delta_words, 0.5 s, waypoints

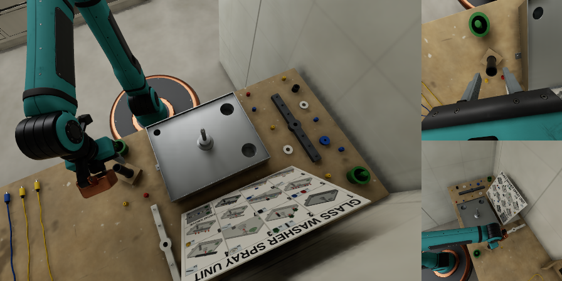R -329 567 147, 0 100 0, 92 0 40, 48. Camera 712, -5 93 36, 100 6 0

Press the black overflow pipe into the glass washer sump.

R down 58 near 4
